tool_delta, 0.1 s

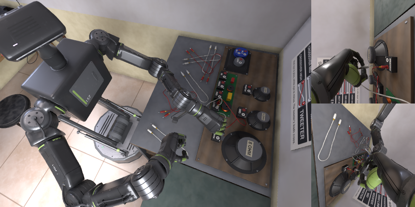R 57 584 120, 76 64 8, -20 12 97, 10, tips 17 29 106, 18 65 107, 6 44 74, -10 40 66, -21 39 60. L 231 672 230, 74 66 14, -36 21 91, 0, tips 18 -35 107, 20 -55 108, 7 -45 63, -10 -43 56, -22 -42 51. Base. Camera 807, -8 88 46, 100 9 0

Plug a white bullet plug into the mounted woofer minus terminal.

R500500500500500500501t500500500i500501500m499500500r500500500l500500500 L515481517506480523500t500491496i500508496m500500500r500500500l500500500
